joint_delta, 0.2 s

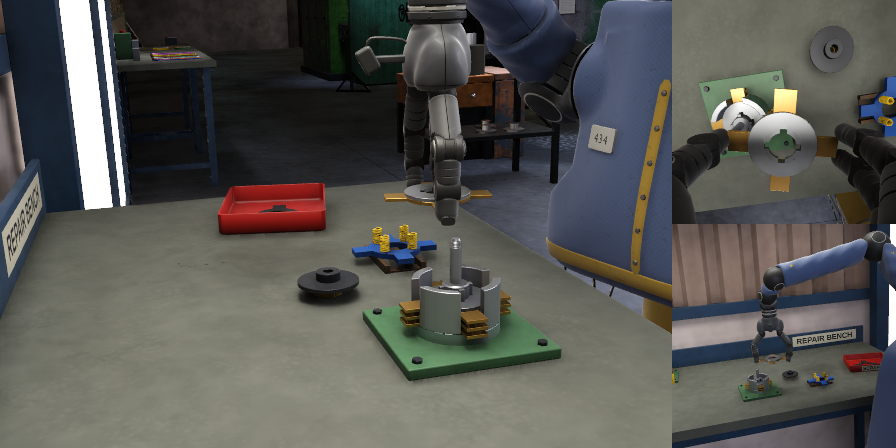R joints 135 -1 -112 91 -67 44 -61, 679 208 148, 0 -1 -100, -45 -89 0, 110, tips 0 -69 177, 15 64 178, -15 64 178. Torso joints 466. Base. Camera 1172 903 347, -45 -85 -27, -88 48 -4

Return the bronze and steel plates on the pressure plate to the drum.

R499450483443514516417485t500509501i500493500m500493500 B500500500
